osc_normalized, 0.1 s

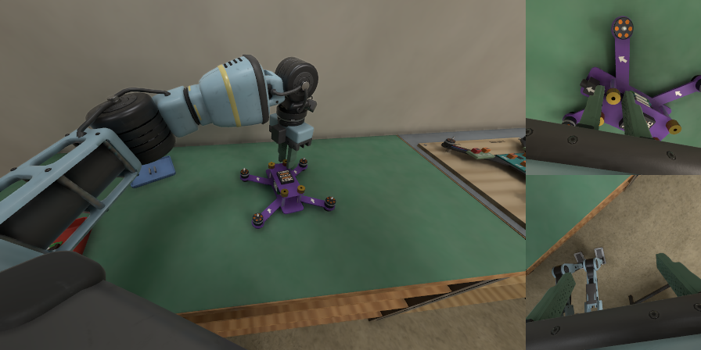R 366 -339 205, 0 0 -100, 0 -100 0, 110. L 604 91 74, -1 -1 -100, -62 -79 1, 25. Base. Head 19 44. Camera 216 27 386, 68 24 -69, 33 -95 0

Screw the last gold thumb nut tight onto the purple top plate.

[0.000, 0.000, 0.000, 0.000, 0.000, 0.000, -1.00, 0.000, 0.000, 0.000, 0.000, 0.000, 0.251, 0.54, 0.000, 0.000, 0.000, 0.000, 0.000]
